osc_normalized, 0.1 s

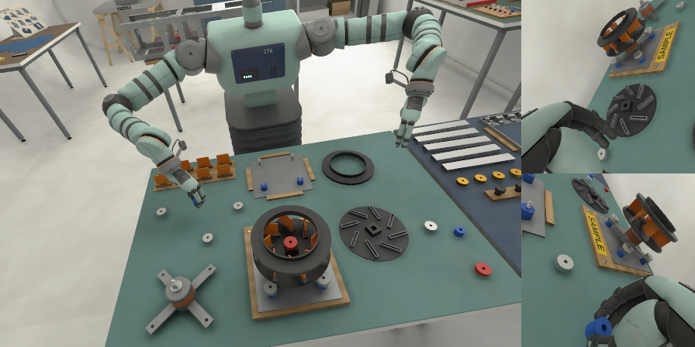R 532 -266 64, 1 -1 -100, 76 65 0, 13, tips 13 26 104, 21 52 105, 5 52 105. L 532 332 172, 0 0 -100, -87 50 0, 40, tips 13 -13 104, 20 -66 105, 5 -65 105. Base. Camera 1098 -89 644, -74 3 -67, 13 99 -10

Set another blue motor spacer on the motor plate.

[-0.115, 0.132, 0.021, 0.002, -0.001, 0.167, 1.00, 0.000, 0.000, 0.000, 0.000, 0.000, 0.000, 0.000, 0.000, 0.000, 0.000, 0.000, 0.000, 0.000, 0.000, 0.000, 0.00, 0.000, 0.000, 0.000, 0.000, 0.000, 0.000, 0.000, 0.000, 0.000, 0.000, 0.000, 0.000]
